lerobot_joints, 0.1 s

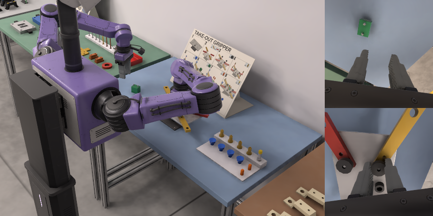R joints 109 44 68 113 -54 -92 -12, 451 -144 946, 1 0 -100, -97 -25 -1, 25. L joints 126 59 53 118 76 92 -41, 444 242 971, 1 0 -100, -91 -42 0, 40. Torso joints 746. Base. Camera -562 -1171 1938, 55 62 -56, 75 -66 1
{"right_j1.pos": 108.6, "right_j2.pos": 44.5, "right_j3.pos": 68.3, "right_j4.pos": 113.4, "right_j5.pos": -53.9, "right_j6.pos": -91.9, "right_j7.pos": -11.7, "right_grip.pos": 27, "left_j1.pos": 126.0, "left_j2.pos": 58.9, "left_j3.pos": 52.7, "left_j4.pos": 118.2, "left_j5.pos": 75.8, "left_j6.pos": 91.8, "left_j7.pos": -40.8, "left_grip.pos": 43, "t1.pos": 746.4, "forward.pos": 0.0, "left.pos": 0.0, "turn_left.pos": 0.0}

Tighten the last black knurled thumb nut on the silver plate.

{"right_j1.pos": 113.3, "right_j2.pos": 42.8, "right_j3.pos": 63.2, "right_j4.pos": 113.4, "right_j5.pos": -52.8, "right_j6.pos": -88.0, "right_j7.pos": 17.9, "right_grip.pos": 0, "left_j1.pos": 126.0, "left_j2.pos": 58.9, "left_j3.pos": 52.7, "left_j4.pos": 118.2, "left_j5.pos": 75.9, "left_j6.pos": 91.8, "left_j7.pos": -40.9, "left_grip.pos": 43, "t1.pos": 746.1, "forward.pos": 0.2, "left.pos": 0.1, "turn_left.pos": 0.0}
